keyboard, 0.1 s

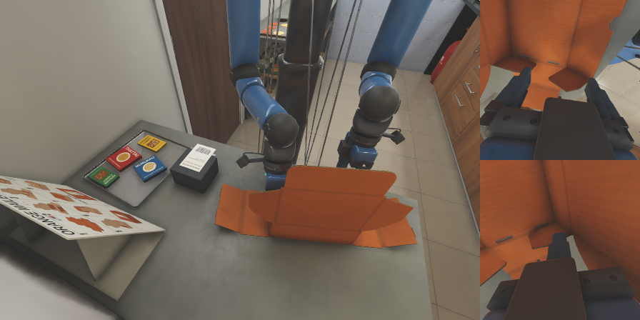R 75 522 300, -6 91 -41, -11 -42 -90, 0. L 295 494 393, -3 99 -13, 12 13 98, 94. Base. Camera 610, -1 73 68, 100 2 0

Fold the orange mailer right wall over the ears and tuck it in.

L> d7 f15 w4 i3
